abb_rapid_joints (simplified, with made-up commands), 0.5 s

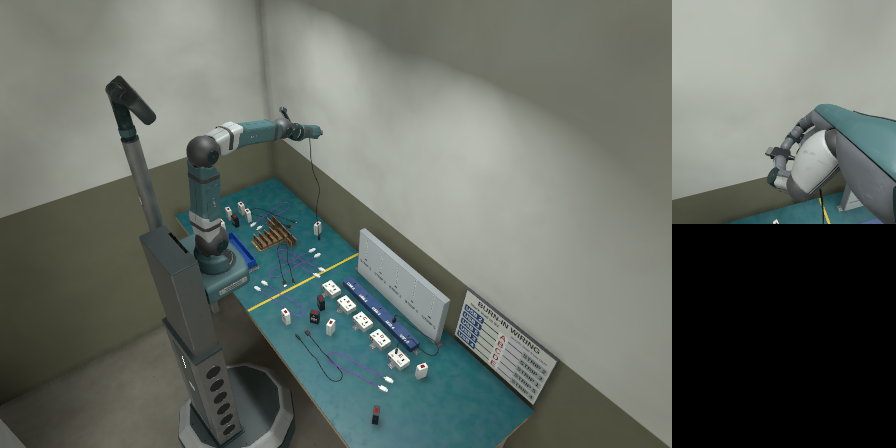R joints -11 -1 108 16 63, 619 149 642, 40 62 -67, 83 -56 -2, 4, tips 19 33 107, 18 59 109, 6 45 62. Torso joints 819. Base. Camera -431 -1198 1617, 51 57 -65, 75 -66 1
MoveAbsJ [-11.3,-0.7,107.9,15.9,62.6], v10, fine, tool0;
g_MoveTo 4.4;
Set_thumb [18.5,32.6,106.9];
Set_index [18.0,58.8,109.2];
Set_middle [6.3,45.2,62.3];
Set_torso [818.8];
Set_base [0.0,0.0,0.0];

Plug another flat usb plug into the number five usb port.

g_MoveTo 0.0;
Set_thumb [19.5,45.9,99.8];
Set_index [21.5,43.7,99.3];
Set_middle [6.3,45.2,62.4];
